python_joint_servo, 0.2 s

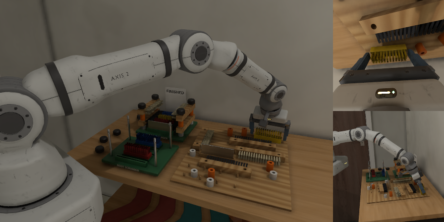R joints 16 74 47 18 41 137, 848 -185 36, 38 10 -92, -25 97 0, 110. Torso joints 535. Camera -41 -498 491, 66 65 -38, 69 -72 -2
arm.servo_j([0.286, 1.294, 0.814, 0.316, 0.707, 2.399])
arm.gripper.move(0.110)
torso.move(0.535)

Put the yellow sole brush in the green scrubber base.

arm.servo_j([0.287, 1.296, 0.820, 0.325, 0.694, 2.380])
arm.gripper.move(0.070)
